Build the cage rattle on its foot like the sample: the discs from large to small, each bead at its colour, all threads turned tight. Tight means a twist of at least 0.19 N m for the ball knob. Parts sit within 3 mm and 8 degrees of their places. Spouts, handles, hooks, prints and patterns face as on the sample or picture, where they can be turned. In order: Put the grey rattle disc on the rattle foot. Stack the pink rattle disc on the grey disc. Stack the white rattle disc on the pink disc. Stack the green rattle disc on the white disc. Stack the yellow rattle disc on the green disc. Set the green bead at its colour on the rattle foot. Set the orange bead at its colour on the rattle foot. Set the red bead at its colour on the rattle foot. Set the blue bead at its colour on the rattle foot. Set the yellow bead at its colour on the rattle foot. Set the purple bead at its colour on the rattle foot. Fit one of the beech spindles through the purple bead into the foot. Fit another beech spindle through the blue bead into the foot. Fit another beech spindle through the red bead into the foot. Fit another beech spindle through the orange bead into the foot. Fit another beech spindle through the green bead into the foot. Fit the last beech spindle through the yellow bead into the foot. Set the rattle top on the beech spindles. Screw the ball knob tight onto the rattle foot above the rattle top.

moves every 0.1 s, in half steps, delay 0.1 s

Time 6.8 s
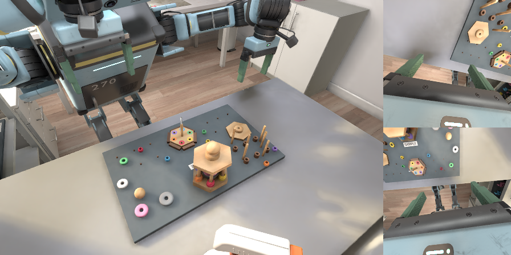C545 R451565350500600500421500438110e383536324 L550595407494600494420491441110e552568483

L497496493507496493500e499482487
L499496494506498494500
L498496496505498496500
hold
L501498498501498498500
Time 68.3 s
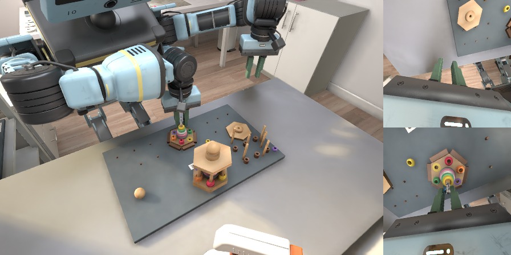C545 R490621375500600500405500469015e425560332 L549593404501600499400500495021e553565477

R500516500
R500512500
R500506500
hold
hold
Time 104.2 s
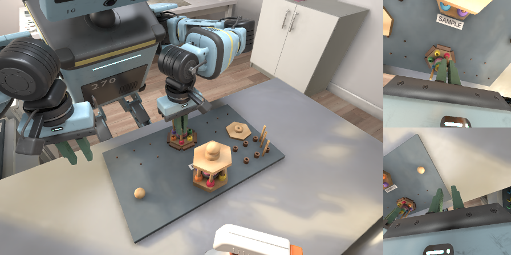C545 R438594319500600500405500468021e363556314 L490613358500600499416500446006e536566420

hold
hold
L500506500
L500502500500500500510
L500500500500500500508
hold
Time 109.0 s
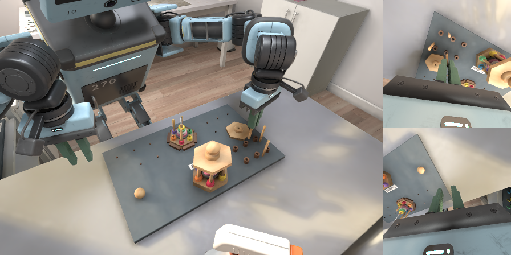C545 R439594319500600500405500468021e363556314 L542605357501600499426500433006e544565433

L408482508501464503500
L407482505502462501500
L407482505500462500500e482478479
L406482507499464502500e481474481
L408482508499464502500
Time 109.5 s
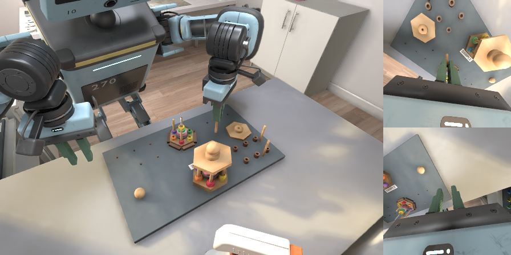C545 R439594319500600500405500468021e363556314 L514599359501600499456500410006e541560430

L409482506500464500500
L409488506502464501500
L416506506501466503500
L433528505499470502500
L462544504500480500500
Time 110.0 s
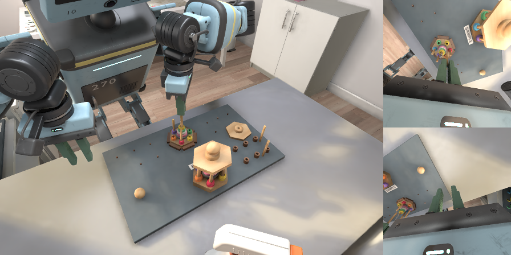C545 R438594319500600500405500468021e363556314 L489596361501600499488499401006e534555423

L486546500
L498530499e503508499
hold
hold
hold
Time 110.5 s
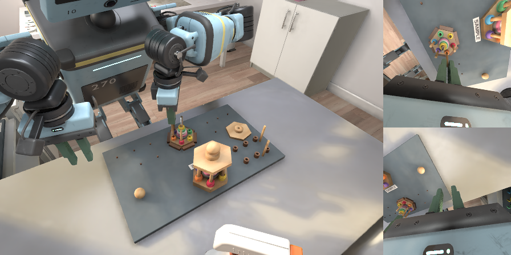C545 R439594319500600500405500468021e363556314 L484605361501600499497499400006e533557420

hold
hold
hold
L502500501
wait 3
L500508500
L501516498
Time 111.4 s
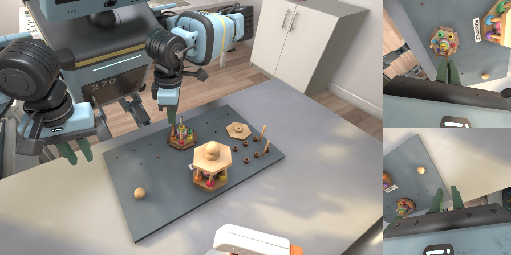C545 R439594319500600500405500468021e363556314 L484605361501600499497499400006e534557421

L501520498
L500518500
L500518500
L500518500
L500518500
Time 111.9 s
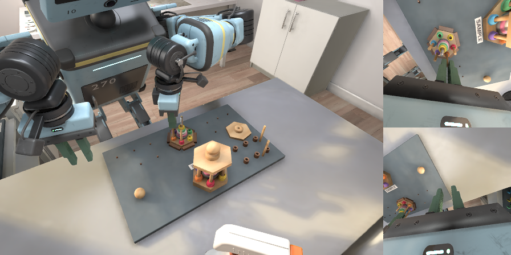C545 R439594319500600500405500468021e363556314 L484610361501600499497499400006e534560420

L500518500
L500522500
L500524500
L501522498
hold
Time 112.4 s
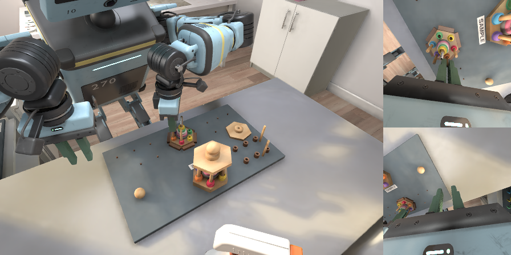C545 R438594319500600500405500468021e363556314 L484613361501600499497499400006e535562420

hold
L500506500
L500502500500500500510
L500502500500500500508
hold
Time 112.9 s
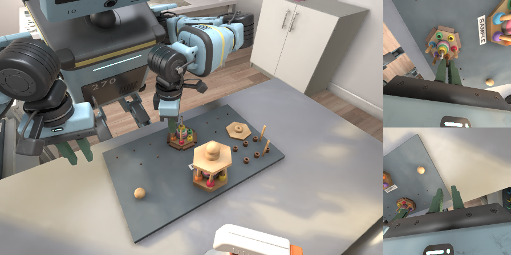C545 R439594319500600500405500468021e363556314 L484614361501600499497499400008e535562420

hold
L502494501
L500474500
L501450498
L506434499
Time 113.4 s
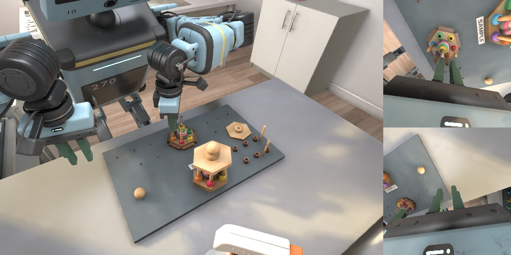C545 R439594319500600500405500468021e363556314 L484610361501600499497499400014e534561420

L516430501e497466512
L551450501e512478526
L583472500500500500504e526496538
L584490501e525502535
L566502501
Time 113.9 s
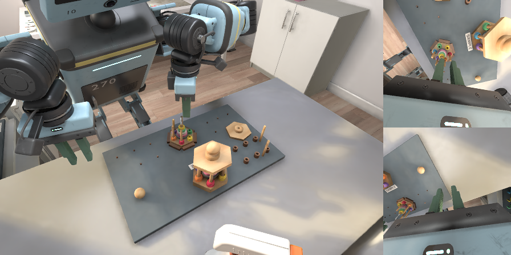C545 R439594319500600500405500468021e363556314 L497597361500600499497499400018e536555426

L558506501
L558506501
L558504501
L557504500
L557506500
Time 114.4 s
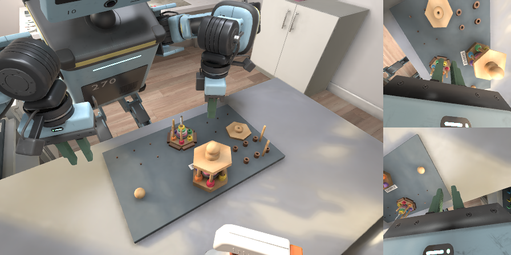C545 R439594319500600500405500468021e363556314 L514598362500600499497499400018e541558432

L558506501500500500500
L558504501
L557504500
L557506500e506500513
L557506500
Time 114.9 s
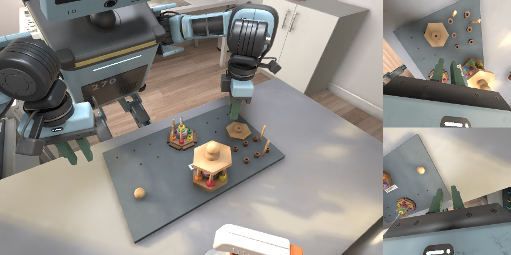C545 R439594319500600500405500468021e363556314 L529599362500600499496499400018e544561436

L558504501
L558504501
L559504499
L557506500
L557514500
